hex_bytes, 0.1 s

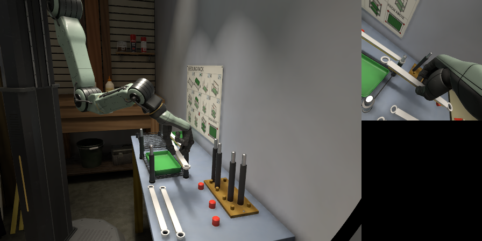R -7 310 822, 4 100 0, 96 -4 27, 13, tips 20 41 148, 31 73 150, 7 72 150, -13 52 67. Base. Camera 476, 0 23 97, 100 -2 0

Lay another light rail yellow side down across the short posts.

9008317A08108057DFFFF800800800800800800800800800800800800800800800
